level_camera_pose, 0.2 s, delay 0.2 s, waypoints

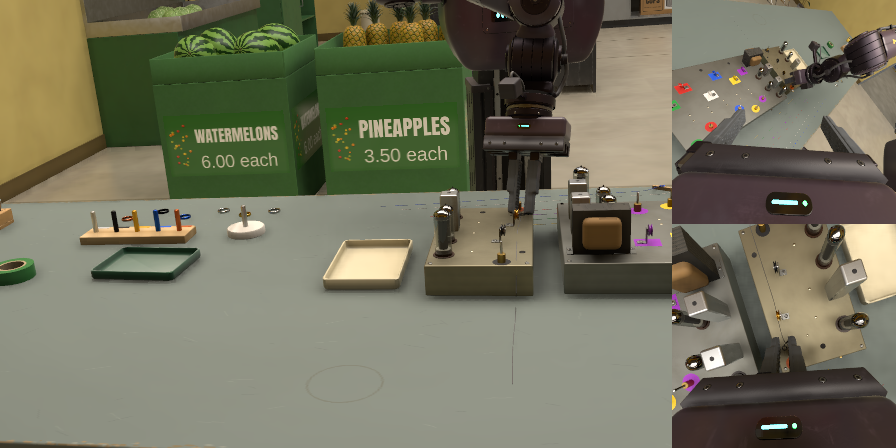R 226 367 1139, -18 91 -38, -91 0 43, 11. L 529 156 1187, -79 59 -18, -48 -41 78, 110. Camera 422, -3 31 95, 100 9 0
R556592535482591462409500543011 L632539547421559482452459578110

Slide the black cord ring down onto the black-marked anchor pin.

R556592535482591462409500542000
